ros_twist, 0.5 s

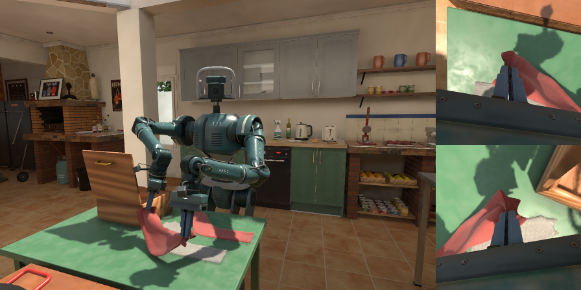R 525 -8 130, 19 -21 -96, -72 -69 0, 3. L 625 267 132, 24 4 -97, 16 -99 0, 4. Base. Camera 1189 751 498, -83 -54 -13, -54 84 -1

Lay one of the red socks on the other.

right_twist: {linear: {x: -0.165, y: 0.024, z: 0.028}, angular: {x: 0.30, y: 0.28, z: 0.05}}
right_gripper: {position: 0.005}
left_twist: {linear: {x: -0.182, y: 0.024, z: 0.033}, angular: {x: -0.07, y: 0.36, z: 0.06}}
left_gripper: {position: 0.006}
cmd_vel: {linear: {x: 0.000, y: 0.000}, angular: {z: 0.000}}
